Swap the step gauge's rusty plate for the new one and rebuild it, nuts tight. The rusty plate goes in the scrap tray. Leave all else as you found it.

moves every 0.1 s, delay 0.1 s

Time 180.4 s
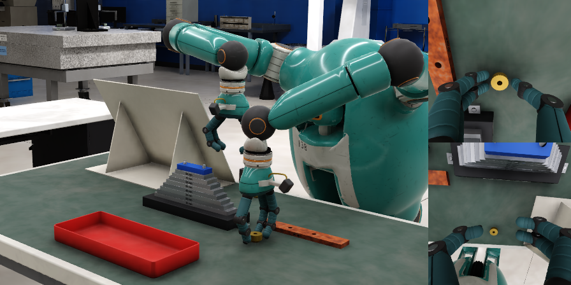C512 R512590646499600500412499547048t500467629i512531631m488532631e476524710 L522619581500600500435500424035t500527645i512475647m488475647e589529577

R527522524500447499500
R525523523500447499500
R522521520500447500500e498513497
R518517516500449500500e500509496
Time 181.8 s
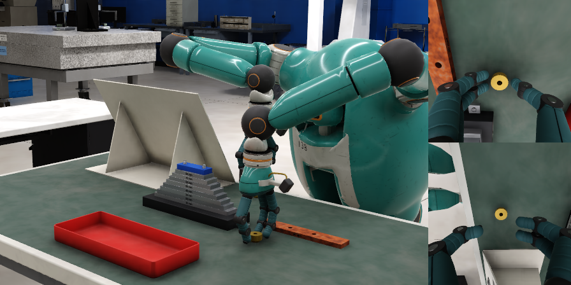C512 R528605660499600501435500424048t500467629i512531631m488532631e474534709 L522619581500600500435500424036t500527645i512474647m488475647e590529577

hold
hold
Lt500496500i500505500m500505500
hold
Lt500496500i500505500m500505500
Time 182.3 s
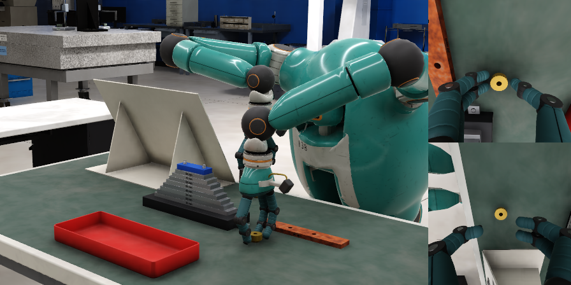C512 R528605660499600501435500424048t500467629i512531631m488532631e474534709 L522619581500600500435500424032t500525645i512476647m488477647e590529577

Lt500496500i500505500m500505500
Lt500496500i500504500
Lt500496500
Lt500493498i500506498m500506498
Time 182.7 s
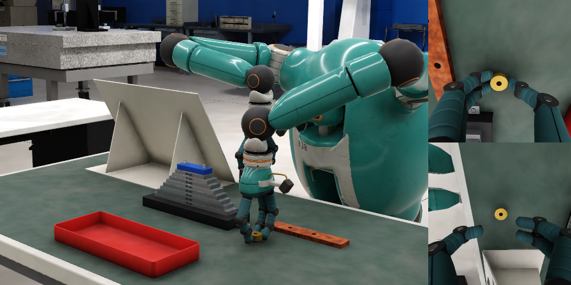C512 R528605660499600501435500424048t500467629i512531631m488532631e474534709 L522619581500600500435500424022t500521645i512482647m488482647e589529577

Lt500483493i500513495m500514495
L500496500t500479490i500517493m500518493
L500488500t500482492i500514494m500515494
L500482500t500483493i500514495
L500479500t500484494
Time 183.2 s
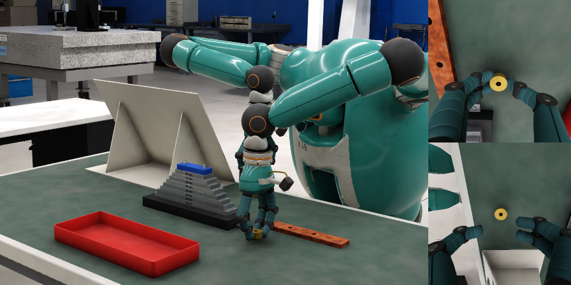C512 R528605660499600501435500424048t500467629i512531631m488532631e474534709 L522617581500600500435500424018t500518644i512483646m488483646e590528577

L500483500m500514495
L500491500i500513496
hold
Lt500485494i500512496m500513495
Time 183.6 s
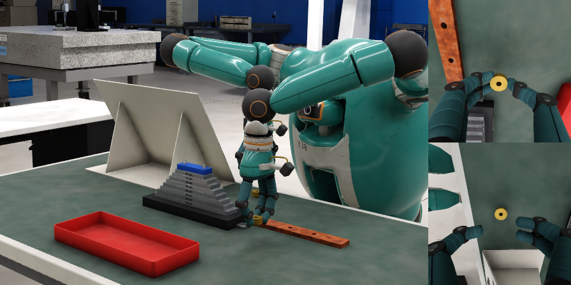C512 R528605660499600500435500424048t500467629i512531631m488532631e474534709 L522610581500600500435500424018t500519645i512484646m488483646e592525577

hold
L499495501500497500500t500487495i500511496m500512496
L498486503500493500500i500510496m500511496
L494474509500487500500
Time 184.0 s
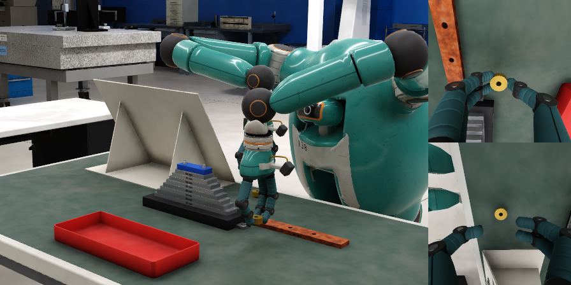C512 R528605660499600501435500424048t500467629i512531631m488532631e474534709 L521610581500600500436500423018t500519645i512484646m488483646e592524577

L488463517500479500500e491476512
L482459526500472499500e484474517
L476459533500468500500e478477520
L472465538500467500500e475480523
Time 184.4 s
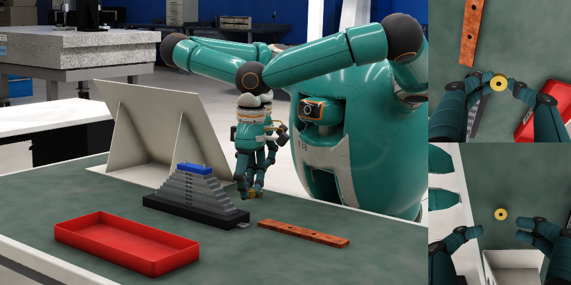C512 R528605660499600500435500424048t500467629i512531631m488532631e474534709 L517595588500600500462500408018t500519645i512483646m488483646e588515582

L470469541501465500500e471482527
L469475543501463500500e469485530
L469482543500463500500e468488533
R500501500 L473495538500465500500e471494530
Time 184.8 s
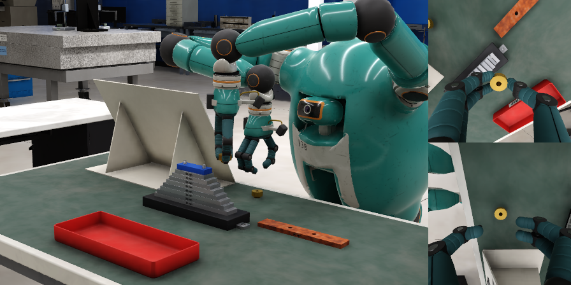C512 R528605660499600500435500424048t500467629i512531631m488532631e474533709 L504581606500600500514500401018t500519645i512483646m488483646e577507593

L478503530500469501500
L486513519501475500500
L492517510501483500500
L497515504500490501500
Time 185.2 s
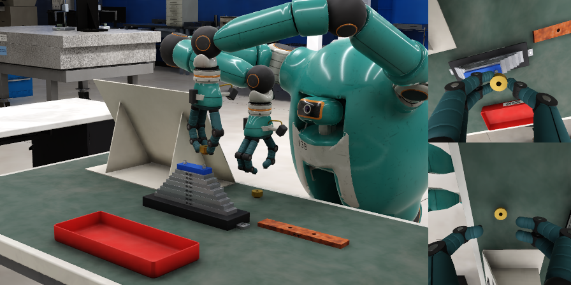C512 R528605660499600501435500424048t500467629i512531631m488532631e474534709 L495582619501600500557499418018t500519645i512483646m488483646e566507605

L499507501500496501500
hold
L500500500
hold
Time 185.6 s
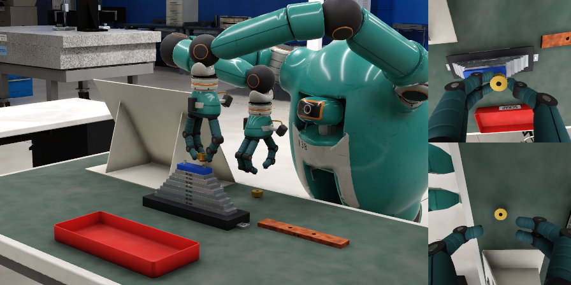C512 R528605660499600500435500424048t500467629i512531631m488532631e474534709 L494586620500600500564500423018t500519645i512483646m488483646e565508605

L501502500
L501504499
L501505499
L501505499
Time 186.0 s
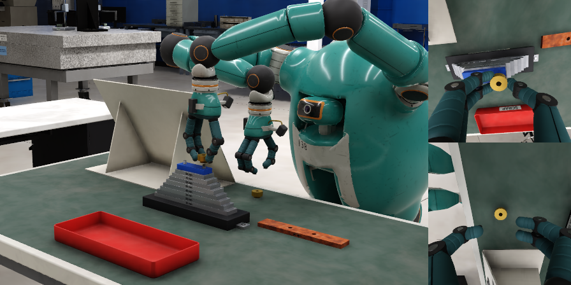C512 R528605660499600500435500424048t500467629i512531631m488532631e474534709 L494587620500600500564500423018t500519645i512483646m488483646e565508605

L501504499
L500504500
L500504500
hold
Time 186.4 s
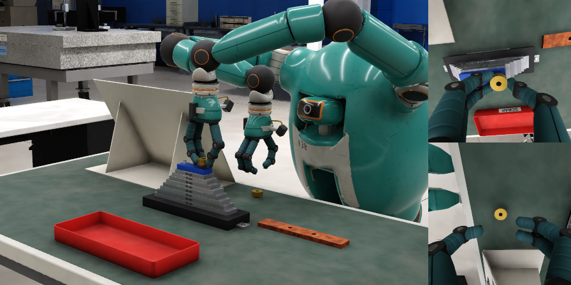C512 R528605660499600501435500424048t500467629i512531631m488532631e474534709 L494589620500600500564500423018t500519645i512484646m488483646e565509604

hold
L500502500500508499500
L500502500500518499500
L499502500500535500500
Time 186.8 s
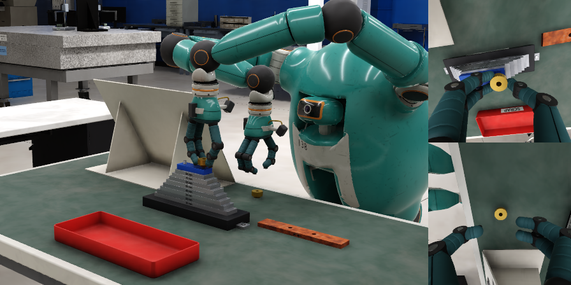C512 R528605660499600501435500424048t500467629i512531631m488532631e474534709 L494589620500600500557500418018t500519645i512483646m488484646e564509604

L499502500500551500500t500486495i500511496m500512496
L499502500500558500500
L499502500499559500500
L499502500499559500500
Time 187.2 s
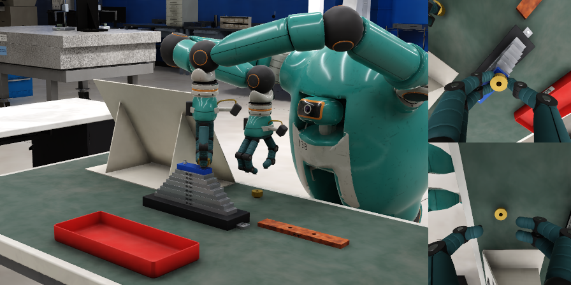C512 R528605660499600501435500424048t500467629i512531631m488532631e474534709 L494589620500600500487500401018t500519645i512483646m488484646e565513601

L499502500499560500500
L499502501500560500500
L499502501500559500500e498508497
L499502501499559500500
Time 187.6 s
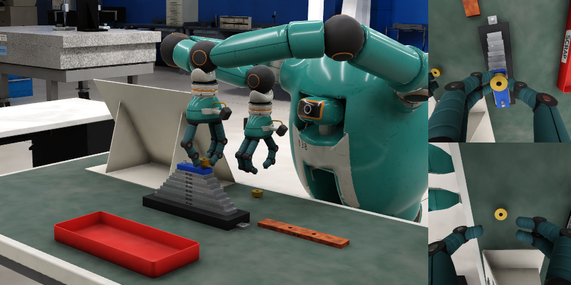C512 R528605660499600500435500424048t500467629i512531631m488532631e474534709 L494589620500600501415500447018t500519645i512483646m488484646e565518599

L499502501499560500500
L499502501499560500500
L499502501500559500500
L500502501500559500500
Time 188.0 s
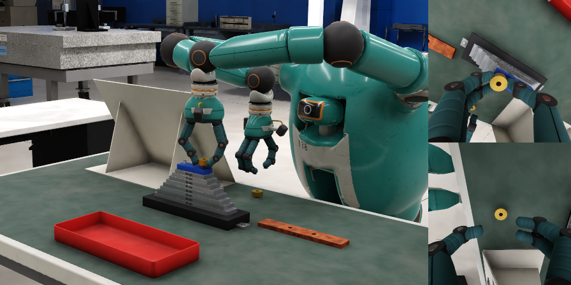C512 R528605660499600500435500424048t500467629i512531631m488532631e474534709 L494589621500600500405500532018t500519645i512483646m488484646e564521597

L500502501500560500500
L500502501499560500500e500505498
L500502501499559500500
L500502501500560500500
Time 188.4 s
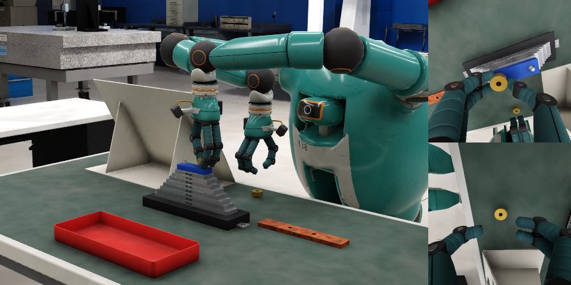C512 R528605660499600501435500424048t500467629i512531631m488532631e474534709 L494589621500600500465501594018t500519645i512483646m488483646e564524596

L500502501500560500500
L500502501500559500500
L501502500500559500500
L501502500500560500500
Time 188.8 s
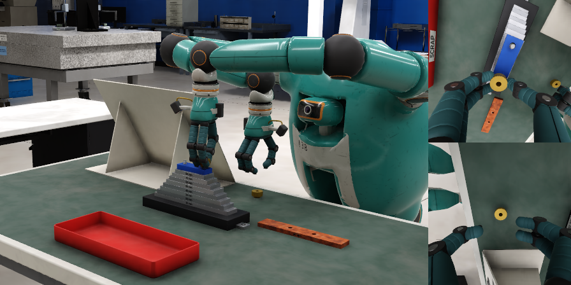C512 R528605660499600501435500424048t500467629i512531631m488532631e474534709 L495589621500600500550500587018t500519645i512483646m488483646e564528595

L500502500500560500500e500504499
L500502500500560500500
L500502500499556500500
L500502500499535500500
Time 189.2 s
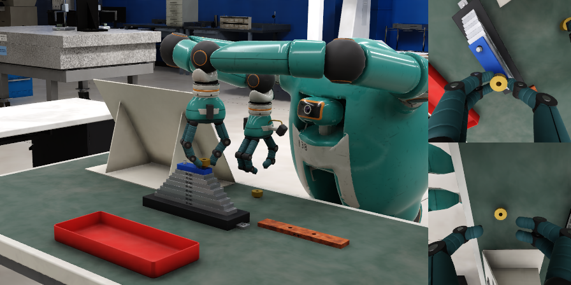C512 R528605660499600500435500424048t500467629i512531631m488532631e474534709 L495589620500600500599500516018t500519645i512483646m488483646e565530594

Lt500487495m500511496
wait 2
Rt500499502i500502502m500501502
Rt500491510i500511510m500510510
Rt500478516i500526516m500526516
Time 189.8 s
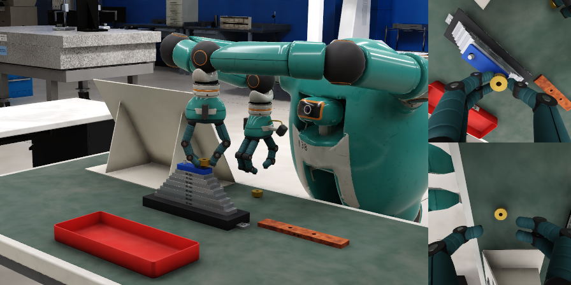C512 R528605660499600501435500424048t500467630i512532631m488532631e474534709 L495589620499600500600501496018t500519645i512483646m488483646e565530594

Rt500464513i500531513m500531513
Rt500472507i500526506m500526506
Rt500481500
Rt500492499i500509500m500509500
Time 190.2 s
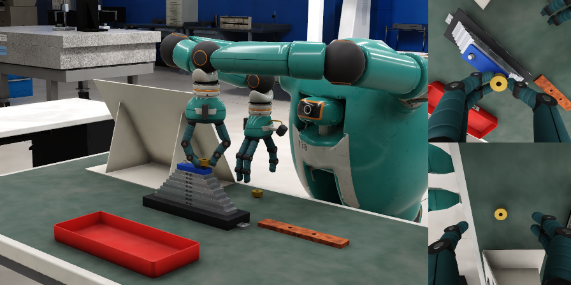C512 R528605660499600501435500424115t500433647i512565647m488565647e474534709 L495589620499600500600501496018t500519645i512483646m488483646e565530594

hold
hold
R500502500t500511500i500491500m500491500 Lt500493498i500505499m500506499
R500504500t500512500i500488500m500488500 L500501501500497499500t500501500i500501500m500501500
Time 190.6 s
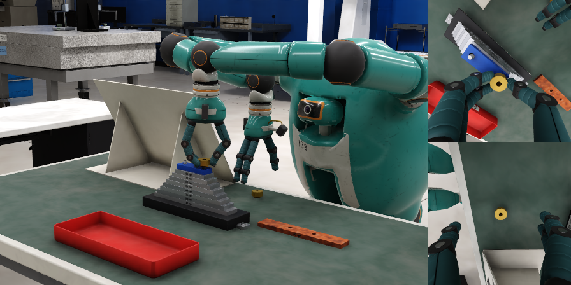C512 R528605660499600500435500424126t500426646i512574647m488573647e474534709 L495589620499600500600501496018t500519645i512483646m488483646e565530594

R499505500t500511499i500490499m500490499 L500501501501487499500t500502500i500499500m500499500
R499506500499500499500t500508499i500491499m500491499 L500501501501475500500t500502500i500497500m500497500
R500507500t500506500i500490500m500490500 L500500501500459500500t500503500i500496500m500496500
R500508500t500506500i500489500m500489500 L500499501500447500500t500503500i500496500
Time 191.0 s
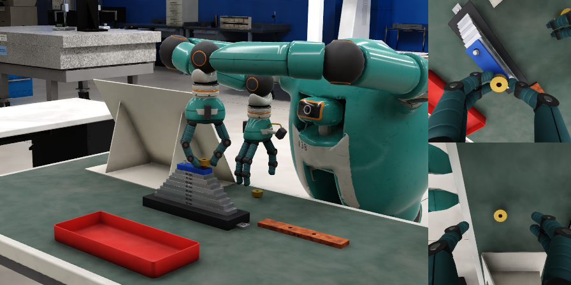C512 R528607660500600500435500424101t500440645i512559647m488558647e473535709 L495590621500600500597500523023t500521645i512481646m488481647e565530594

R500509500t500506500i500489500m500488500 L499499501501442500500i500496500m500496500e500492502
R500510500t500507500i500489500m500489500 L499500500501441500500t500502500i500497500
R500510500t500507500i500489500m500488500 L499500500500440500500
R500510500t500508500i500488500m500488500 L499500500500440500500i500498500
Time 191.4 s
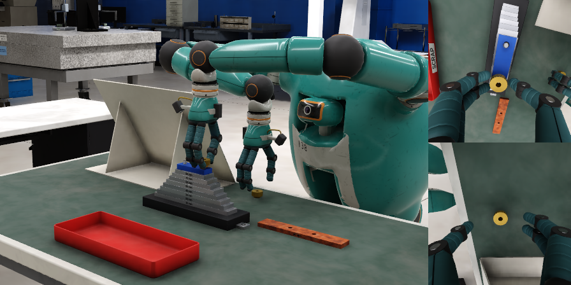C512 R528611660500600500435500424080t500448646i512545647m488545647e473538709 L494590621500600500545500589030t500524645i512477646m488477647e564528595

R500510500t500508500i500488500m500488500 L499500501501440500500
R500509500t500509500i500488500m500488500 L499500500501441500500e500492503
R500507500t500508500i500490500m500495500 L500500500500441500500
R500506500t500511500i500494500m500494500 L500500500500440500500
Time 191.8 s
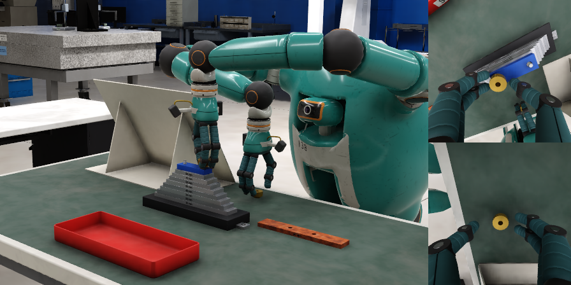C512 R528615660500600500435500424056t500458646i512531647m488531647e473541709 L494589621500600500458500591032t500525645i512476646m488476647e564525596

R500506500t500512500i500496500 L500501499500440500500
R500504500t500505500m500499500 L499500499500441500500
R500502500t500509498i500491498m500490498 L499500499501441500500
Rt500504500i500499500m500499500 L500500499501440500500e501490504
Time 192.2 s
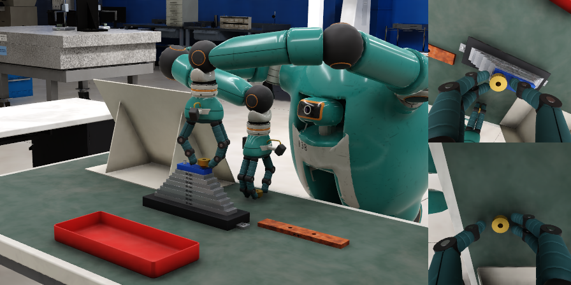C512 R527617660500600500435500424041t500468646i512526647m488527647e473542708 L494589621500600500403500524032t500525645i512475646m488476647e564522597

Rt500510498i500494498m500493498 L500500499500440500500
Rt500501501i500504501m500503501 L500499500500441500500
L501501500501441500500
Rt500497501i500504501m500504501 L501500499500440500500
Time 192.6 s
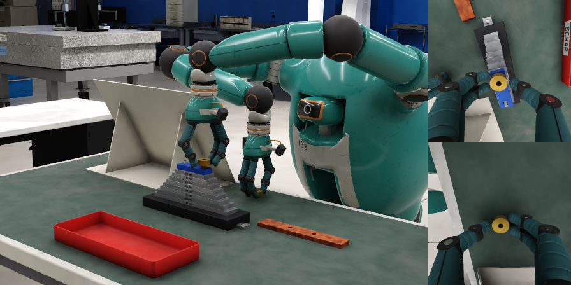C512 R528618660500600500435500424031t500475645i512523646m488523646e473542708 L494589620500600500421500439032t500525645i512475646m488476647e564518599

L501500499500440500500
L500500500501441500500e500488507
L501500500501441500500
L501500500500440500500
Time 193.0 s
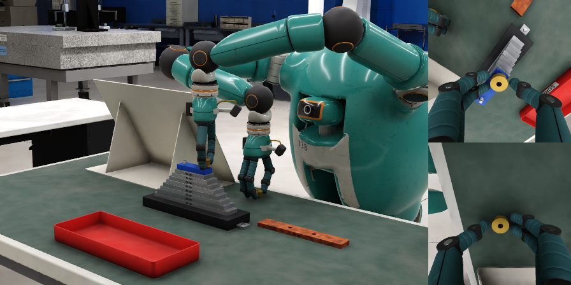C512 R528618660500600500435500424036t500473646i512526647m488526647e473542708 L494590620500600500499500400032t500525645i512475646m488476647e565514601

L501500501500440500500
L501500501501445500500
L500499500501466500500
L500500500500488500500
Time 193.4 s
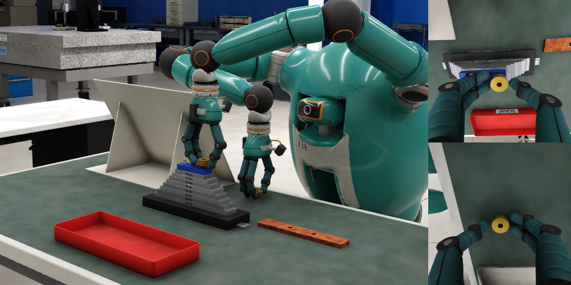C512 R527617660500600500435500424036t500473646i512526647m488526647e473542708 L495589620500600500573500432032t500525645i512475646m488476647e564509604

hold
hold
Rt500504500i500495500m500495500 Lt500497500i500504500m500505499
Rt500505500i500494500 L500500500500501500500t500496500m500506499
Rt500505500m500495500 Li500504500m500505500
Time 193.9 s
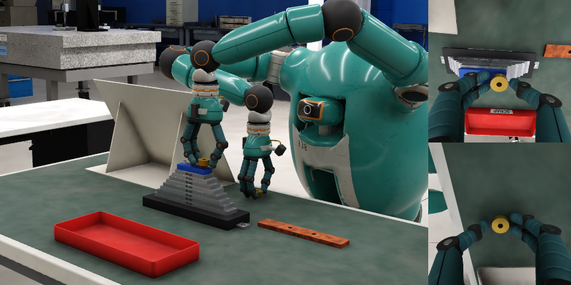C512 R528618660500600500435500424035t500474646i512525647m488525647e473542708 L494589620500600500576500435031t500524645i512476646m488477647e564509605

Rt500505500i500495500m500494500 L500500500500503500500t500496500i500504500m500503500
Rt500504499i500496499m500496499 L500500500500513500500t500494498i500505499m500504499
Rt500515494i500488496m500488496 L500500500500525500500t500479491i500516494m500516494
Rt500503499i500497499m500497499 L499500499500540500500t500468482i500524489m500525488
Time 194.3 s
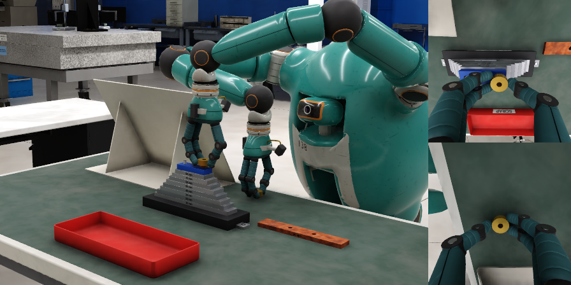C512 R528618660500600500435500424022t500480645i512519647m488519647e473542708 L495589620500600500570500428022t500521645i512481646m488482646e564509604

R500499500t500508497i500493498m500494498 L498500500500553500500t500471485i500520491m500523490
R500493500t500514495i500489496m500489496 L498499500499558500500t500473487i500518493
R499485500t500516493i500487495m500487495 L498499500499559500500t500475488i500516494m500521492
R499480501t500515494m500488496 L498499501500560500500t500476489i500515494m500520492e500508496
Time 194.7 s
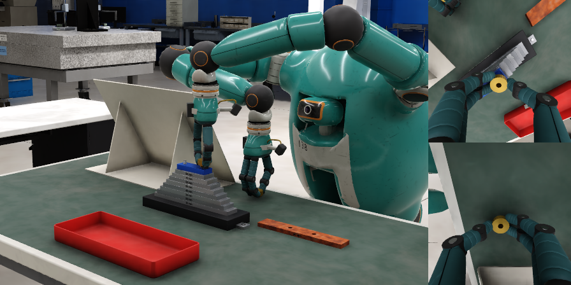C512 R528616659500600500435500424018t500482644i512517646m488517646e473542708 L495590620500600500505500400017t500518644i512485645m488483646e565514601

R500480501t500514495i500488496 L498499501500560501500t500478490m500519493
R500487500t500513495m500489496 L498499502499560501500t500479491i500514495m500518493
Ri500489496 L498500502499560500500t500480491i500513495m500517493
Rt500512496i500490497m500491497 L498500502500560500500t500480492i500512496m500516494
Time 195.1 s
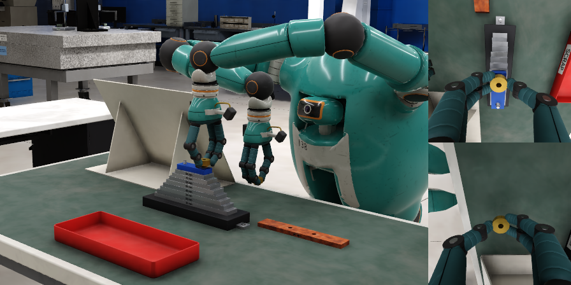C512 R528609660500600500435500424017t500483645i512517646m488516646e473537710 L494590620500600500425500434017t500518644i512485645m488483646e565517599

Rt500511496i500491497 L498500502500560500500t500481492
L499500503499560500500t500482492
Rt500510496i500492497m500492498 L500500503499560500500t500483493i500511496m500515495
Rt500509497m500493498 L500500503500560500500t500484494e500504498
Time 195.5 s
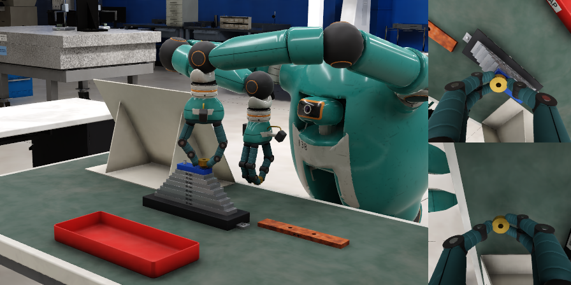C512 R527609660500600500435500424017t500482645i512517646m488517646e473537710 L494590620500600500402500517017t500518644i512484646m488483646e564522597

Ri500493498 L500500502500560500500i500510496m500514495
Rt500508497m500493498 L501500502500560500500t500485494
Rm500494498 L501500502500560500500t500486495i500509497m500513496
Rt500507497i500494498 L501500501500560500500t500487495i500508497m500512496
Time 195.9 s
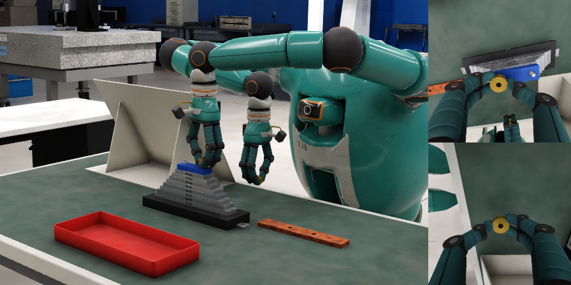C512 R527609660500600500435500424018t500482645i512517646m488517646e473537710 L494590621500600500453500588018t500518645i512484646m488483646e564525596

Rm500495498 L501500501500560500500
Rt500507498 L501500501500559500500t500488495i500507497m500511496
Rm500494498 L501500500500560500500t500489496
Rt500509497i500493498m500493498 L501500500499560500500i500507498e502503498
